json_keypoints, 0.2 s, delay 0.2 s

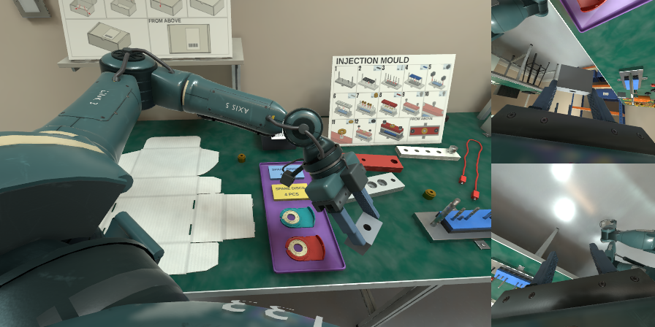R 399 -322 183, -1 0 -100, -100 0 1, 62. L 402 38 166, -1 -73 -68, 100 -2 1, 58. Base. Head 40 43. Camera 93 53 526, 56 47 -68, 64 -77 0
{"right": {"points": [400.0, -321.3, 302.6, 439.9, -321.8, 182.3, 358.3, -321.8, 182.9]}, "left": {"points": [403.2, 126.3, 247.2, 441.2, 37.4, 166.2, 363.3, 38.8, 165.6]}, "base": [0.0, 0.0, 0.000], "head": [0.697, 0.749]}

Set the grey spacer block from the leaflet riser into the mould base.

{"right": {"points": [399.9, -321.5, 302.7, 439.8, -321.9, 182.4, 358.2, -321.9, 183.0]}, "left": {"points": [402.9, 126.4, 247.5, 435.9, 37.6, 166.4, 367.9, 38.8, 165.9]}, "base": [28.3, -50.3, 0.139], "head": [0.695, 0.749]}
